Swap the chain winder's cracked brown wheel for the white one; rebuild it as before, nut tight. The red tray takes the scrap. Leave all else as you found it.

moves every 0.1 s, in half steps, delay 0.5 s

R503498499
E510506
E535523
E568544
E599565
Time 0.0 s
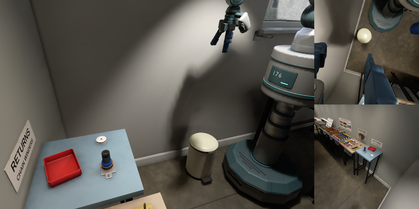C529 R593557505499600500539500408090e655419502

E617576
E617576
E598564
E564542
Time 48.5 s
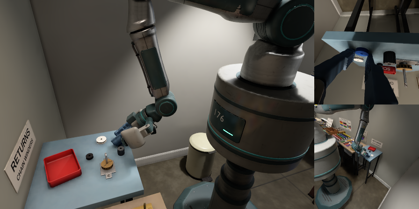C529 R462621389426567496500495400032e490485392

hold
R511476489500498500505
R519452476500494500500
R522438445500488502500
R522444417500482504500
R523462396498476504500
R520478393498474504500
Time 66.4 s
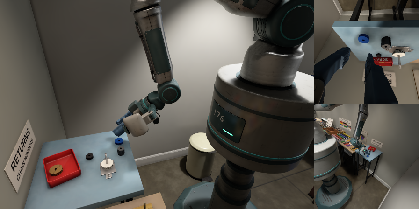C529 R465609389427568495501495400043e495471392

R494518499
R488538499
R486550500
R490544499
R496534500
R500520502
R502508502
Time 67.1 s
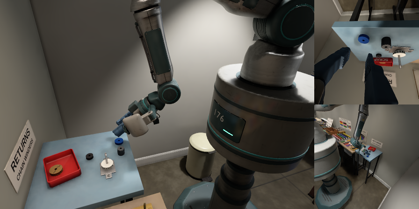C529 R464612389427568496501494400043e493476392

hold
hold
R502498500500502500481
hold
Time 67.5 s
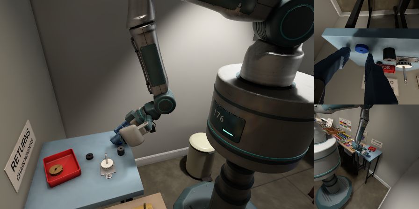C529 R461621389427568496501494400043e491484392

hold
hold
hold
hold
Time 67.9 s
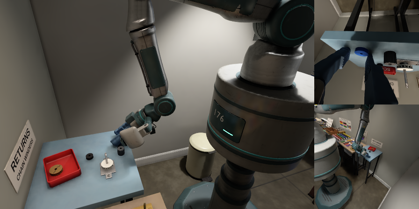C529 R461621389427568496500494400043e491484392

R502498500500500500492
hold
hold
R502468498502498500500
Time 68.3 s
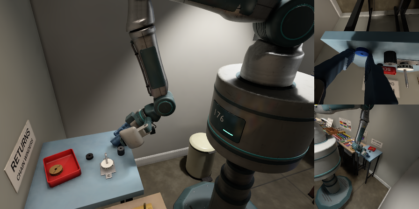C529 R461621389427568496500494400031e491484392

R501438490
R499422458500492500500
R498428426500484500500
R495438402500478502500
R493450394500476500500
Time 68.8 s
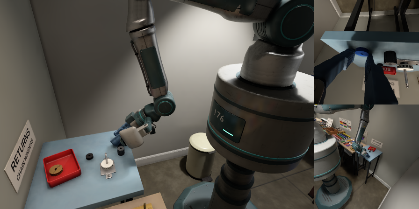C529 R461621389427568496500494400031e491482392

R493468400500478500500
R495480414498480500500
R497496438498486502500
R498506460500492500500
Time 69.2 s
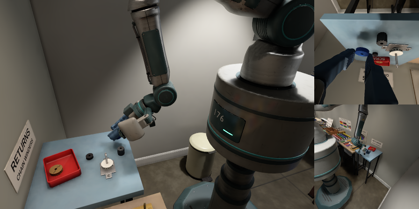C529 R461607379428568491508495400031e497466381

R500508480500496500500
hold
hold
hold
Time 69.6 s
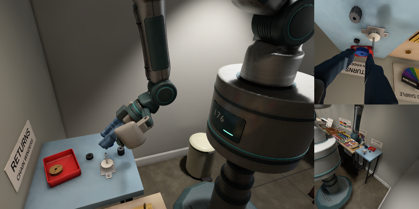C529 R459601359430568480522495403031e501462370

R502504500
R502510500
R502512502
R502510502
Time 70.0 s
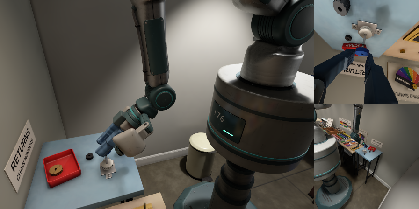C529 R458602355430568479525495403031e501463368

hold
hold
hold
R502518500
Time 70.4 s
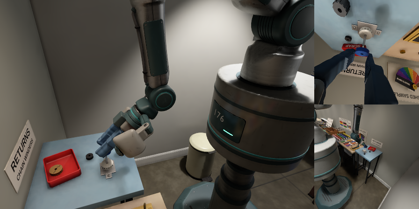C529 R458604356430568478525495403031e500465368

R502538500
R502544500
R504550501
R502550500
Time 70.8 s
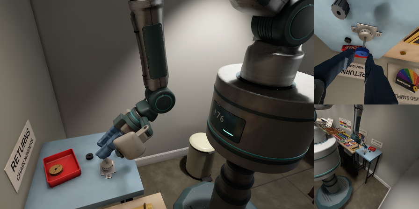C529 R458605356430568478525495403031e499466368

R502520500
R504504501
hold
hold
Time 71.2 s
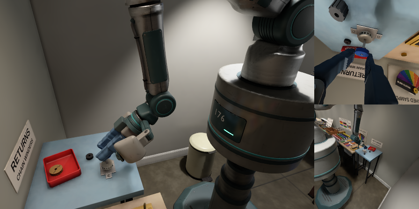C529 R458611356429568479525496403031e496474367

R502498500500500500513
hold
hold
hold
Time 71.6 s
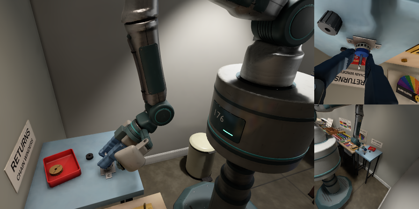C529 R458616356430568478525495403031e495477367

hold
hold
R522484505
R543470512500500500493
R552462533502504500500
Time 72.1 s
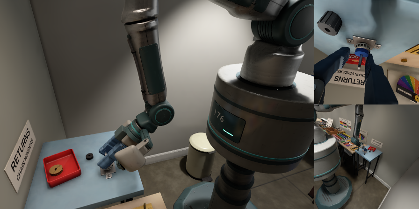C529 R459616356430568478525495403044e495477367

R547468553504508503500
R533478567506512503500
R519488567506514501500
R509494554504514501500
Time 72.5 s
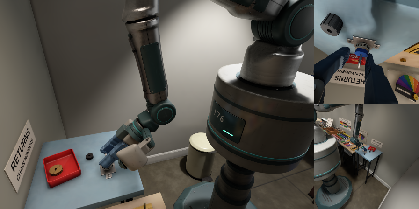C529 R461614356430568478525495403044e496476367

R506496535504510501500
R504498517
hold
hold
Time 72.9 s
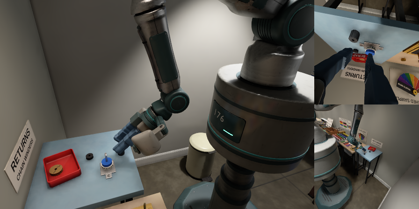C529 R470608369428568486518498402037e496471374

hold
hold
hold
hold
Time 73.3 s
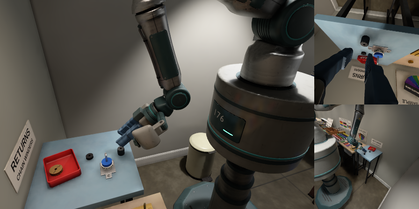C529 R470608374428568490513500401037e495472377

R492516499
R482536498
R484548498
R494544499
R500534502500502502500
R502522502
R502510502
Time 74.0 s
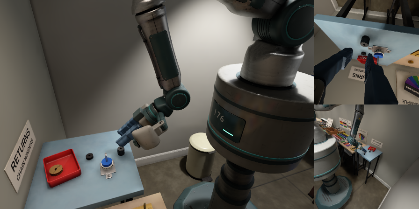C529 R470609374428568490513500401037e495473377

hold
R502498500
hold
R502498498500500500481
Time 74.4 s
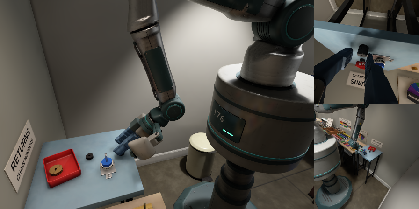C529 R467619374427568491513500401037e492483376

hold
hold
hold
hold
R502498500500500500492
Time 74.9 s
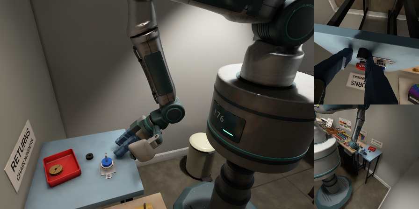C529 R467621374427568491512500401037e491484376

hold
hold
R500466498
R499436492500498500500
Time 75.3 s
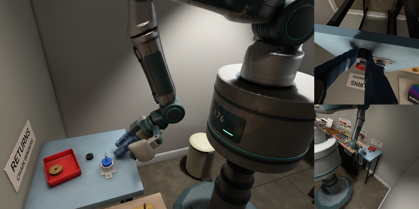C529 R467621374427568491512500401024e491484376

R489414471500494500500
R479416448500488500500
R472430432500486500500
R471454433500486500500
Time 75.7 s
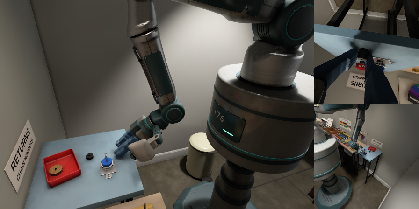C529 R467620374427568491512500401024e492482376

R477482447500490500500
R484502466500492502500
R493506484500496502500
hold
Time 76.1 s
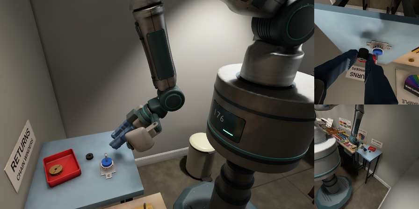C529 R464604367428568487518500402024e500464371

hold
R502498500
R502500500
R502506500
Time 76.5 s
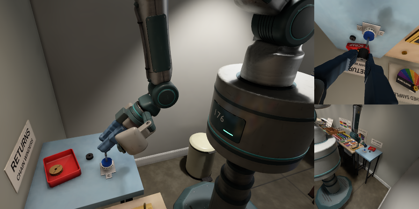C529 R459601357429568482524500403024e502462367

R502510500
R502512500
R502510499
hold
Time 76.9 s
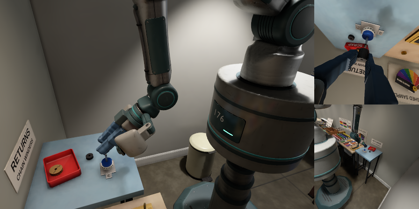C529 R459602357429568482525500403024e502462367

R502500500
hold
hold
R502514500
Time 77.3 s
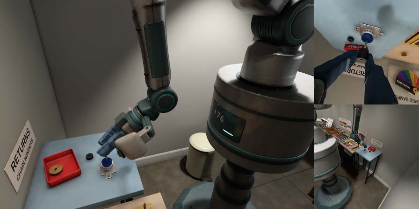C529 R459604357429568482525500403024e500465366

R502528500
R502532500
R502536500
R502544500
R502546501
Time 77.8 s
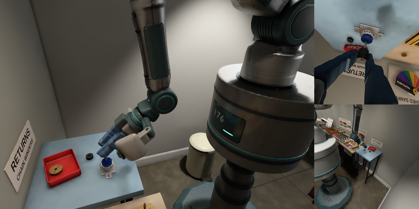C529 R459605357429568482525500403024e500465366

R502524500
hold
hold
hold
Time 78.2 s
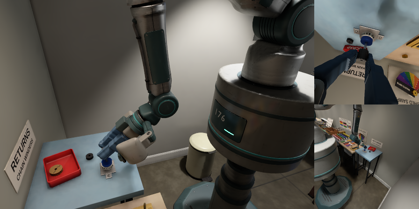C529 R459607357427566483524501403025e499469366

R502498500500500500513
hold
hold
hold
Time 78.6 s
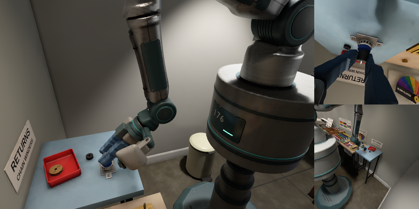C529 R459613357429568482525500403024e497474366

hold
hold
R524480504
R543464510500500498500
R536458515503502486500
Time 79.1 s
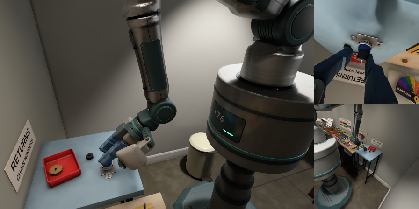C529 R459613357429568482525500403037e497474366

R510462517506504475500
R484468517510504465500
R470476516511504461500
R462486514509504461500
R460498516509504461500
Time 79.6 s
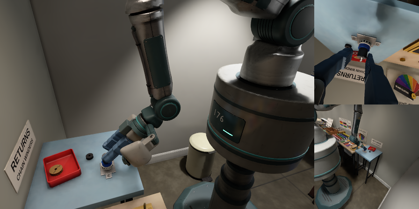C529 R463610358429568482525500403037e498471366

R460510516510504461500
R462520515510506461500
R463528513508506461500
R465530514503504460500
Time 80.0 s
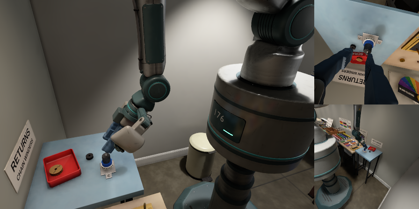C529 R461604361446583488522500402037e505455370

R469530515498502465500
R476526510495502471500
R485518508495502479500
R492510503496500487500
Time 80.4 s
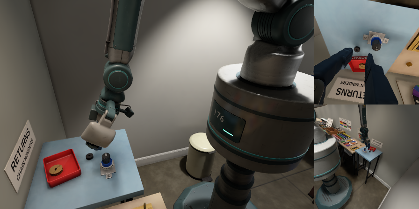C529 R452607364474596495518500402037e503457373

hold
R500500500
hold
hold
